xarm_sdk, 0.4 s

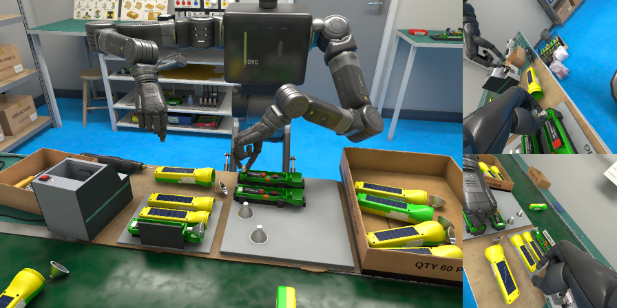R 461 -267 914, 0 1 -100, 90 43 0, 5, tips 15 33 125, 16 61 126, 7 44 74, -10 40 66, -21 39 60. L 431 -34 816, 17 -2 -98, 4 100 -1, 0, tips 15 -45 123, 16 -67 124, 7 -45 63, -11 -43 56, -22 -42 51. Camera 1252 2 1322, -86 -9 -50, -10 99 1
right.set_servo_cartesian([460.6, -266.8, 914.2, 179.8, -0.2, 115.3])
right.set_gripper_position(40)
right.move_thumb(14.9, 32.6, 124.7)
right.move_index(15.9, 60.6, 125.9)
right.move_middle(6.6, 43.7, 74.1)
right.move_ring(-9.7, 40.0, 66.1)
right.move_little(-20.9, 39.1, 59.8)
left.set_servo_cartesian([431.3, -34.1, 815.7, -179.3, 10.0, 177.9])
left.set_gripper_position(0)
left.move_thumb(15.4, -45.0, 123.1)
left.move_index(15.6, -66.8, 124.4)
left.move_middle(6.5, -45.3, 62.8)
left.move_ring(-10.5, -42.6, 55.7)
left.move_little(-22.1, -42.0, 51.2)

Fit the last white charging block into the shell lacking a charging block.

right.set_gripper_position(38)
right.move_thumb(14.8, 32.8, 124.7)
right.move_index(15.7, 60.9, 125.9)
right.move_middle(6.6, 43.7, 73.7)
right.move_ring(-9.8, 40.0, 65.6)
right.move_little(-20.6, 39.1, 60.0)
left.set_servo_cartesian([431.7, -32.9, 809.1, -178.9, 9.5, 178.3])
left.move_thumb(16.3, -50.3, 121.3)
left.move_index(16.2, -61.8, 123.4)
left.move_middle(6.5, -44.5, 62.4)
left.move_ring(-10.7, -42.8, 55.3)
left.move_little(-21.5, -41.6, 51.6)
